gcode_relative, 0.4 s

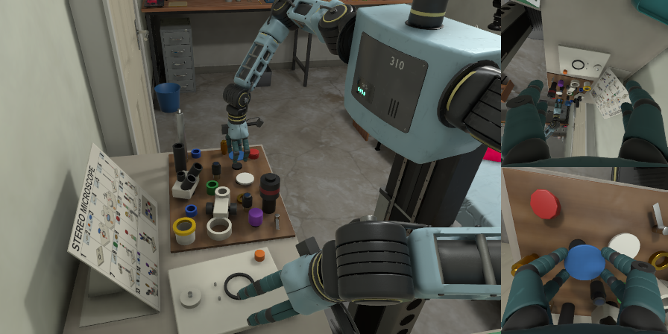R 270 -462 77, 0 0 -100, 5 100 0, 44, tips 19 -30 131, 19 31 131, -19 32 131, -19 -31 131. L 443 273 347, 6 -54 -84, 99 11 0, 112, tips 19 66 131, 19 -66 131, -19 -66 131, -19 66 131. Base. Camera 623 567 811, -29 -75 -59, -93 36 1

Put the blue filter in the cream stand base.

T1 G91 G1 X45.0 Y72.5 Z30.7 A0.1 B-0.1 C9.0 S29.4
